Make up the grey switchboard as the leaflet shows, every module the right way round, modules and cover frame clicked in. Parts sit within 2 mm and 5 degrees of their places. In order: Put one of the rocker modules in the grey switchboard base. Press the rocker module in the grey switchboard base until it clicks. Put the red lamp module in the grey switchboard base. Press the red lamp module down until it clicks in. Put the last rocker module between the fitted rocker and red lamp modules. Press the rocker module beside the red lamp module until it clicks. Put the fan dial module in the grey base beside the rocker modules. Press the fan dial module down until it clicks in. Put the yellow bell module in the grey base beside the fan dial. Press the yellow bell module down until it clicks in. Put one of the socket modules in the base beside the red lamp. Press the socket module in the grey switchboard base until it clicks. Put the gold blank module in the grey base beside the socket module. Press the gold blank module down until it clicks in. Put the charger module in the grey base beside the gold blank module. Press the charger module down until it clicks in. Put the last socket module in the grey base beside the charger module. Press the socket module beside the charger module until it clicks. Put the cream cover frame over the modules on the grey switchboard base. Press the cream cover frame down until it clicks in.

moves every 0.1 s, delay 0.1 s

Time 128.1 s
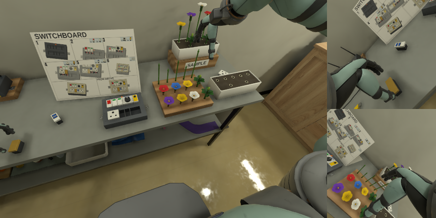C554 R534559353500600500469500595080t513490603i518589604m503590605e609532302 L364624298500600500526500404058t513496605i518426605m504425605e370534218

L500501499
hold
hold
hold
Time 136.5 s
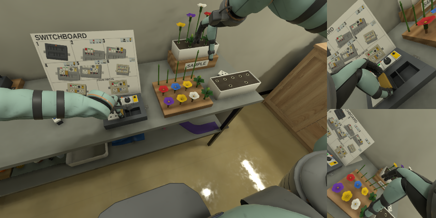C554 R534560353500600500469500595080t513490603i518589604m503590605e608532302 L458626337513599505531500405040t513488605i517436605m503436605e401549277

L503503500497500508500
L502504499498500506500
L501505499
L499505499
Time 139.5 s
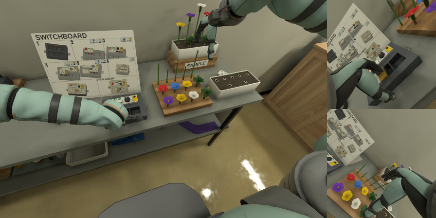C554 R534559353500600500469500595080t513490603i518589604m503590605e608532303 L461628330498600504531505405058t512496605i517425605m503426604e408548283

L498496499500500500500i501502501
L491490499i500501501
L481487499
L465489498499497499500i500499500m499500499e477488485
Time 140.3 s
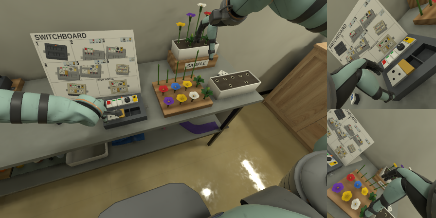C554 R534559353500600500469500595080t513490603i518589604m503590605e608532302 L441624330498600504539504408058t512496605i518425606m504425606e395543273

L445498501499487499500e481496480
L446498501499487499500e483497481
L446498500499488500500e485499482
L446498500499488500500e486499482
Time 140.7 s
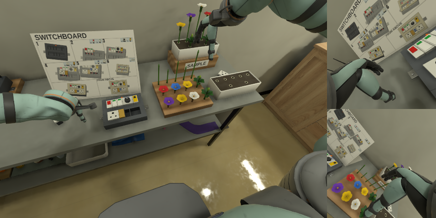C554 R534559353500600500469500595080t513490603i518589604m503590605e608532301 L417623330499600502556502417058t512496605i518425606m504425605e386541263

L447497501499489500500e490499486
L453499500499491500500e492501489
L461500500500493500500e494501491
L476504500
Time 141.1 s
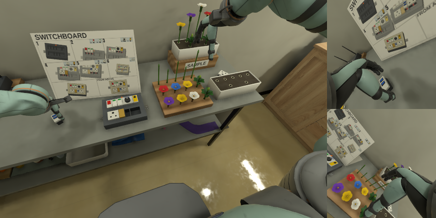C554 R534559353500600500469500595080t513490603i518589604m503590605e609532302 L394623331500600500568500427058t512496605i518425606m504425605e381540256

L489506499
L496505499
hold
L500500499
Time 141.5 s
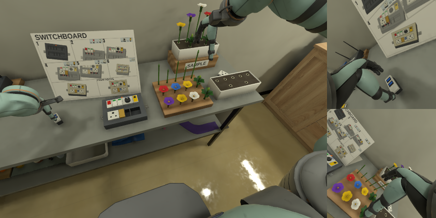C554 R534559353500600500469500595080t513490603i518589604m503590605e609532302 L387625331500600500571500429058t512496605i518425606m504425605e380542255

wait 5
L501498499
hold
hold
L501499499
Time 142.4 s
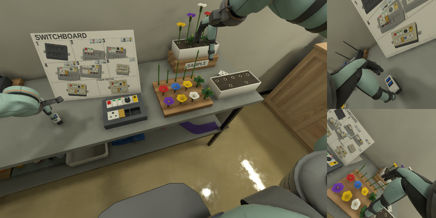C554 R534559353500600500469500595080t513490603i518589604m503590605e608532302 L387626331500600500571500429058t512496605i518425606m504425605e380542255

hold
hold
L500503500500499499500
L500508500
L500512500
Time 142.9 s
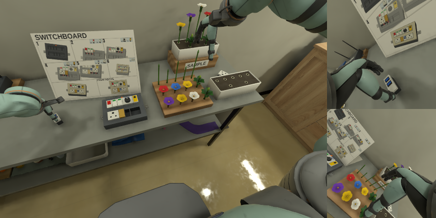C554 R534559353500600500469500595080t513490603i518589604m503590605e608532302 L387627331500600500571500430058t512496605i518425606m504425605e380542255

L500513499t500498500i500502500m500503500
L500510498i500501500m500501500
L500506499t501491500i500505500m500503500
Lt501500500i500499500m499500500
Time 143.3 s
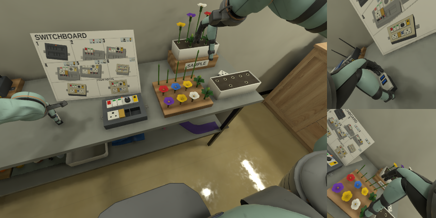C554 R534559353500600500469500595080t513490603i518589604m503590605e609532302 L387633331500600500571500430053t513493605i518427606m504427605e381547257

L501500499t500493500i500505500m500504500
Lt500499500i500501500m500502500
Lt500496500i500504500m500505500
Lt500496500i500504500m500505500
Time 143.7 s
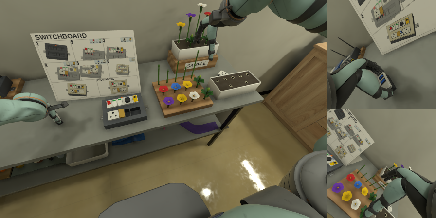C554 R534559353500600500469500595080t513490603i518589604m503590605e608532302 L387633331500600500571500430047t513489605i518430606m503429605e381547257

Li500504500m500505500
Lt500501500i500505500m500502500
Lt500496500i500502500
Lt500488498i500506499m500503499
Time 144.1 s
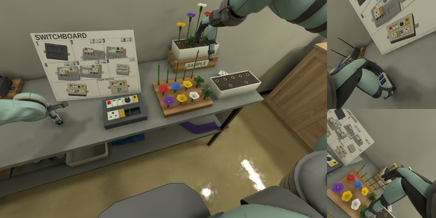C554 R534559353500600500469500595080t513490603i518589604m503590605e609532302 L387633331500600500571500430043t513489605i518434606m503433605e381547257

Lt501479496i499510498m500506499
L500498499t501479496i499512498
L500494499t502479495i500514497m500509498
L500490499
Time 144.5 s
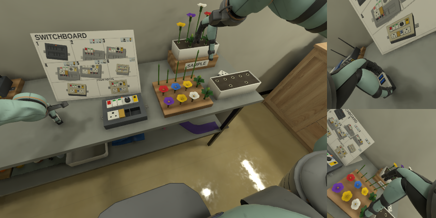C554 R534559353500600500469500595080t513490603i518589604m503590605e609532302 L387633331500600500571500430040t513486605i517434605m503433605e381547257

L500485499
L500481499t501479495
L500486499
hold
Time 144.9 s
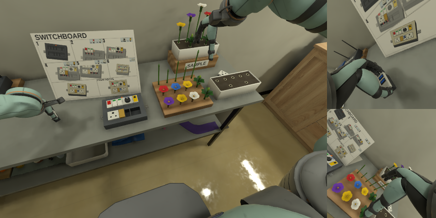C554 R534559353500600500469500595080t513490603i518589604m503590605e609532302 L387627331500600500571500430040t513486604i518434605m503434605e380544255

hold
L500499499
L502498499
L511497499500501500500
L521495500500503500500
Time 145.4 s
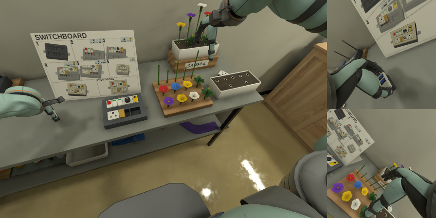C554 R534559353500600500469500595080t513490603i518589604m503590605e609532302 L389627331501600500571500429040t513486604i518434605m503434605e381543256

L533492502501506499500e507496510
L543490503502508498500e509494512
L547490503501508498500
L548490503501509498500
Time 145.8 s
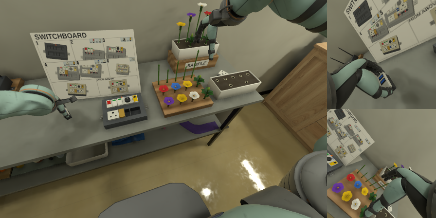C554 R534559353500600500469500595080t513490603i518589604m503590605e609532302 L404623333502600502564500423040t513486604i518434605m503434605e383541258

L548491503502510497500
L548491503502510497500
L548492503501510497500e516498517
L548493504501510497500
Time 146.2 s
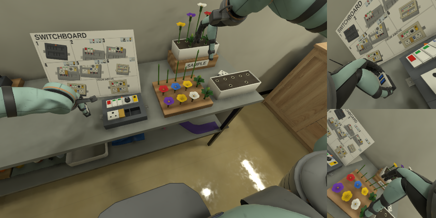C554 R534559353500600500469500595080t513490603i518589604m503590605e608532302 L428620335507600503550499414040t513486604i518434605m503434605e390540267

L549494504502510497500
L548496503502510497500
L547498503501509497500
L546500504501508498500e526505520
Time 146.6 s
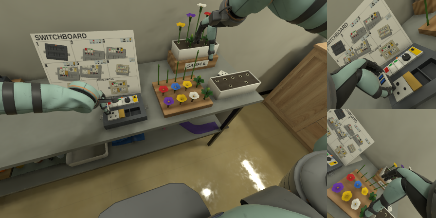C554 R534560353500600500469500595080t513490603i518589604m503590605e608532302 L447619337510599504539500408040t513486604i518434605m503434605e396542273

L540503504501507498500
L532506502500505498500
L518508501
L507508499
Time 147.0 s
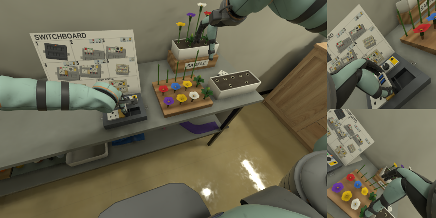C554 R534559353500600500469500595080t513490603i518589604m503590605e608532301 L463621339513599503530499405040t513486604i518434605m503434605e405544280

L501505498
L499502499
L499500499501500500500
hold
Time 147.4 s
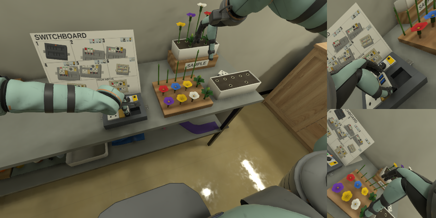C554 R534559353500600500469500595080t513490603i518589604m503590605e608532302 L464624339513599503530499405040t513486604i518434605m503434605e407547281

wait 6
L499498498
hold
L499499499
hold
hold
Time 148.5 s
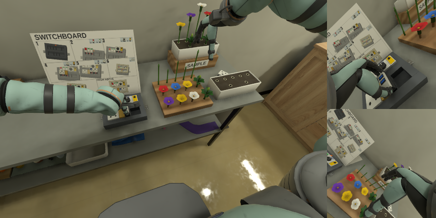C554 R534559353500600500469500595080t513490603i518589604m503590605e608532302 L464624339513599504530500405040t513486604i518434605m503434605e407547281

hold
hold
Lt502479495i499513498
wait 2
L499501499
L499502499
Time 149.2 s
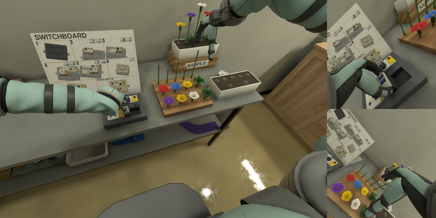C554 R534559353500600500469500595080t513490603i518589604m503590605e608532302 L464624339513599504530500405040t514486604i518434605m503434605e407547281

L497501498
L497501498499499502500
L501502499498499506500
L503502500498500508500
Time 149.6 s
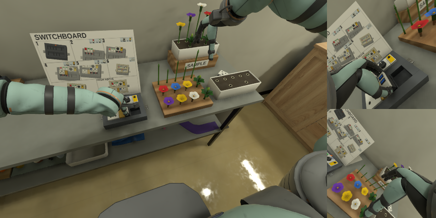C554 R534559353500600500469500595080t513490603i518589604m503590605e608532302 L463625339512599503531499405040t514486604i518434605m503434605e407548281

L503503500498500509500
L503504500497500508500
L502504499498500506500
L500505499
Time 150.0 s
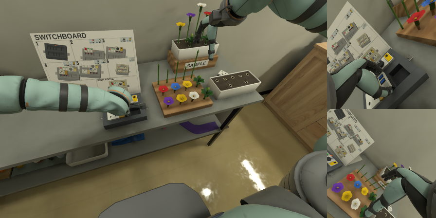C554 R534559353500600500469500595080t513490603i518589604m503590605e608532302 L464627339499600499531500405040t514486604i518434605m503434605e414547284

L499505498
hold
hold
L499498498
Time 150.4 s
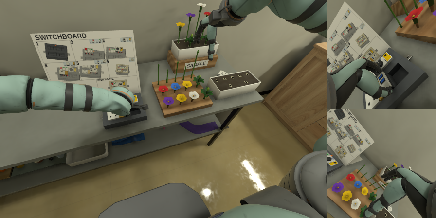C554 R534559353500600500469500595080t513490603i518589604m503590605e608532302 L464628339497600499531500405039t514486604i518434605m503434605e415548285

L500490499e501491500
L500486499
L500486498501500499500
L498492497502500495500
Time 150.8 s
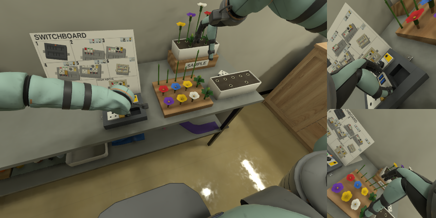C554 R534560352500600500469500595080t513490603i518589604m503590605e608532301 L465625339497600499531500405040t514486604i518434605m503434605e415544284

L497497498503500491500
L496499498503500489500
L496498498503500489500
L498498498502500493500t500479496m501508498
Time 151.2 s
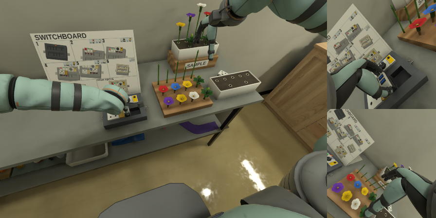C554 R534560353500600500469500595080t513490603i518589604m503590605e608532302 L464624339510599503531500405040t514486604i518434605m503434605e408547281

hold
hold
hold
hold
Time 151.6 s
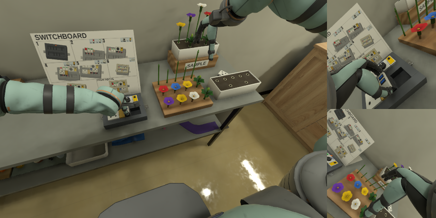C554 R534559353500600500469500595080t513490603i518589604m503590605e608532302 L464624339514599504531499405040t513486605i518434605m504434605e407547281

hold
hold
L499500499
L498501500
L499501500
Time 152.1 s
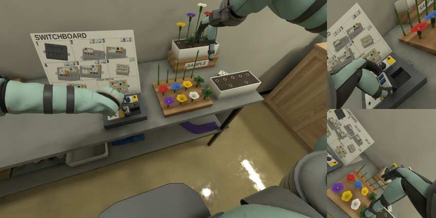C554 R534560353500600500469500595080t513490603i518589604m503590605e608532302 L464624339514599504531499405040t513486605i518434605m504434605e407548281

L499501499
L498501498
L497501498
L499501498499500504500
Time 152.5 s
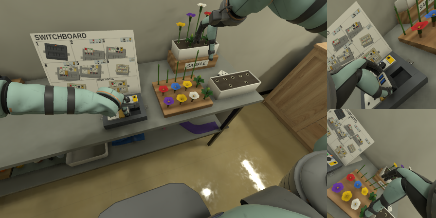C554 R534560353500600500469500595080t513490603i518589604m503590605e608532302 L464625339514599504531499405040t513487605i518435605m504434605e406548280

L502502499498500508500
L503503500497500509500
L503504500497500508500
L503504500498500507500
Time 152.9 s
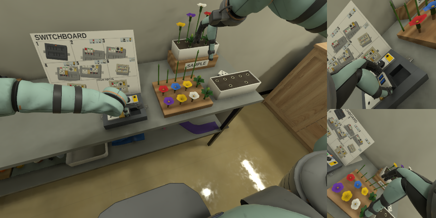C554 R534560353500600500469500595080t513490603i518589604m503590605e608532302 L464627339503600500531499405040t513486605i518434605m504434605e413548284

L501505500499500504500
L499506499
hold
Lt502478495
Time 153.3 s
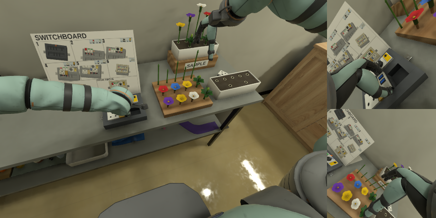C554 R534560353500600500469500595080t513490603i518589604m503590605e608532302 L465628340498600499531500405040t513487605i518435605m504434605e415548285

hold
hold
Lt501484497i500510499m500506499
L499499499t500494500i500503500m500502500
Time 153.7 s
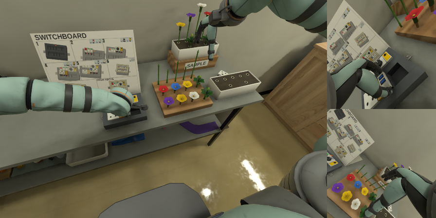C554 R534560353500600500469500595080t513490603i518589604m503590605e608532302 L465629339499600499531499405040t513487605i518435605m504434605e415548285

Lt500501500i500499500m500499500
Lt500501500i500499500m500499500
Lt500501500i500498500m500498500
L499498498t500502500i500498500m500498500
L500491497t500506500i500495500m500494500
L500485496t500507500i500494500m500493500
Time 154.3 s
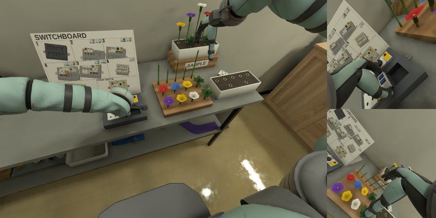C554 R534560353500600500469500595080t513490603i518589604m503590605e608532302 L464629339499600499531499405045t513490605i518432605m504432605e415548285

L502488491i500495500m500495500e498491499
L504495485e500493500
L505498481501500500500
L505499481
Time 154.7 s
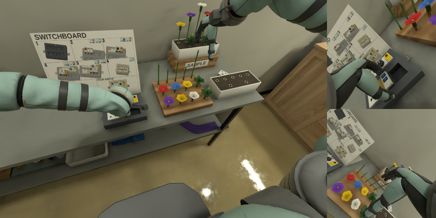C554 R534559352500600500469500595080t513490603i518589604m503590605e608532302 L466625336499600499531500405058t513496605i518426605m504426605e414544284

L503503488
L501507495
L500509498
L499512499m500500501
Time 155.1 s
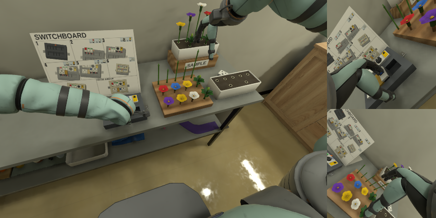C554 R534559353500600500469500595080t513490603i518589604m503590605e608532302 L467626331498600501531502405059t513496605i518425605m504425604e414545285

L499515499
L499518498m500501502
L499518498
Lm501501502
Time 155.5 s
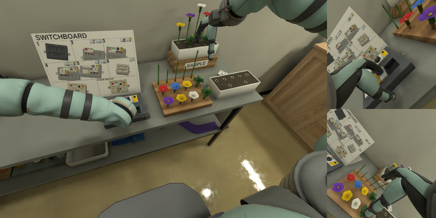C554 R534559353500600500469500595080t513490603i518589604m503590605e608532303 L467628332498600503531504405059t513496605i517425605m503425604e415547286

hold
hold
L499504499497500499500m501500503
L499495499499500500500
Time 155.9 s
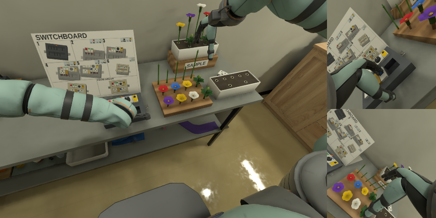C554 R534559353500600500469500595080t513490603i518589604m503590605e608532303 L467628332497600505531505405058t513496605i518426605m503426605e415547286

L499485499499501500500
L500474498499503499500
L502463499499507499500m500500499e493473494
L504454501499510500500m500500498
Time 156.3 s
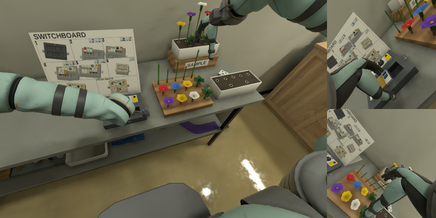C554 R534559352500600500469500595080t513490603i518589604m503590605e608532301 L468618331498600504525505403058t513496605i518426605m504426607e413539283

L508453506499512500500
L513458512499512499500
L516471515499511499500
L516484514499509499500
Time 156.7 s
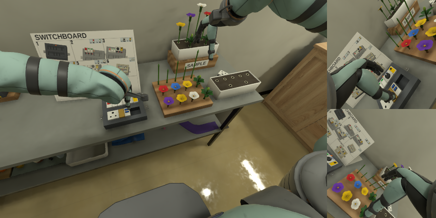C554 R534559353500600500469500595080t513490603i518589604m503590605e608532302 L473601336499600503508503400058t513496605i518426605m504426605e412530281

L509493508
L502497501500501500500
hold
L499499498
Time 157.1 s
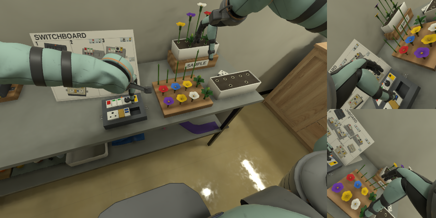C554 R534559352500600500469500595080t513490603i518589604m503590605e608532301 L476599338499600502504502400058t513496605i518426605m504425605e414530282

hold
B503495497
B507486491
B512477485
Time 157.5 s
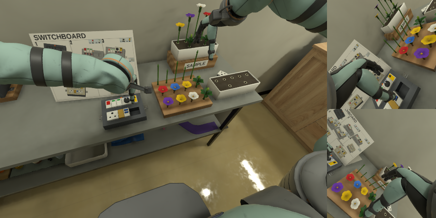C554 R534559353500600500469500595080t513490603i518589604m503590605e610532303 L476599339500600503504503400058t513496605i518426605m504426605e416530283

B517469480
B521461475
B524454470
B526448467
